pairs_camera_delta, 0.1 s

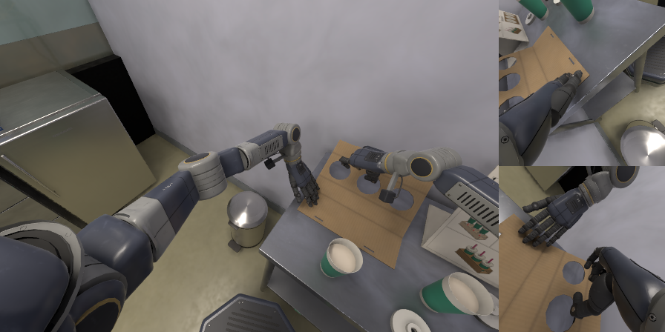R 354 23 655, 26 38 89, -72 -54 44, 32, tips 15 15 108, 16 79 109, 7 43 74, -10 41 65, -22 40 57. L 156 82 762, -15 48 86, -71 -66 25, 29, tips 55 -104 74, 27 -143 97, 4 -153 102, -18 -145 98, -40 -125 83. Base. Camera 650, 0 -64 -77

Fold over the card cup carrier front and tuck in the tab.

R: position x=+1 y=-2 z=+0 rotation rx=-0.3 ry=+0.1 rz=+0.7 grip=+1 thumb thumb_x=+0 thumb_y=+0 thumb_z=+0 index index_x=+0 index_y=+0 index_z=+0 middle middle_x=+0 middle_y=+0 middle_z=+1 ring ring_x=+0 ring_y=+0 ring_z=+1 little little_x=+0 little_y=+0 little_z=+0 | L: position x=-7 y=+11 z=+15 rotation rx=+3.5 ry=-4.8 rz=+4.0 grip=-15 thumb thumb_x=+0 thumb_y=+0 thumb_z=+0 index index_x=+0 index_y=+0 index_z=-1 middle middle_x=+1 middle_y=+24 middle_z=+21 ring ring_x=+0 ring_y=+0 ring_z=+0 little little_x=-1 little_y=-1 little_z=+0 | base forward=+0 left=+0 turn_left=+0.0
